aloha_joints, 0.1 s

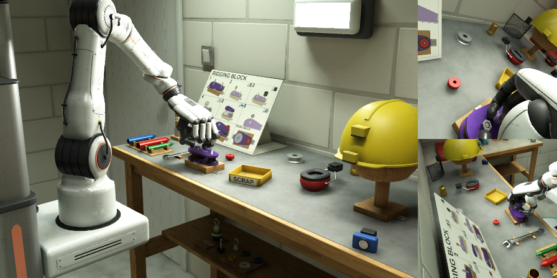R joints -28 8 115 -63 78 93, 536 101 61, 1 0 -100, 39 -92 0, 13, tips 25 43 155, 25 91 157, 9 62 105, -14 57 94, -30 55 85. Torso joints 457. Base. Camera -511 -1127 533, 64 72 -26, 74 -67 -1
[-0.492, 0.138, 2.009, -1.105, 1.368, 1.628, 0.09, 0.025, 0.043, 0.155, 0.025, 0.091, 0.157, 0.009, 0.062, 0.105, -0.014, 0.057, 0.094, -0.030, 0.055, 0.085, 0.457, 0.000, 0.000, 0.000]

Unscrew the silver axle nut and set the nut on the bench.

[-0.475, 0.308, 1.791, -1.079, 1.722, 1.757, 0.09, 0.025, 0.043, 0.155, 0.025, 0.091, 0.157, 0.009, 0.062, 0.105, -0.014, 0.057, 0.093, -0.029, 0.055, 0.085, 0.457, 0.000, 0.000, 0.000]
